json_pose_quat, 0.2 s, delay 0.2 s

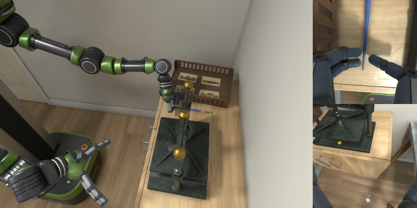R 673 -251 186, 79 21 -58, 26 -96 0, 126, tips 0 -103 127, 12 102 129, -12 102 129. L 841 193 13, 33 7 -94, -7 -99 -10, 12, tips 0 15 129, 12 -14 131, -12 -14 131. Camera 915 -475 848, -16 62 -77, 98 19 -5
{"right": {"position": [0.673, -0.251, 0.186], "rotation": [0.060, -0.880, -0.119, -0.455], "gripper": 0.126, "thumb": [0.000, -0.103, 0.127], "index": [0.012, 0.102, 0.129], "middle": [-0.012, 0.102, 0.129]}, "left": {"position": [0.841, 0.193, 0.013], "rotation": [0.045, -0.985, 0.041, -0.164], "gripper": 0.012, "thumb": [0.000, 0.015, 0.129], "index": [0.012, -0.014, 0.131], "middle": [-0.012, -0.014, 0.131]}}

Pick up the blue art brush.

{"right": {"position": [0.673, -0.251, 0.187]}, "left": {"position": [0.845, 0.194, -0.004], "rotation": [0.044, -0.985, 0.040, -0.164], "gripper": 0.013}}
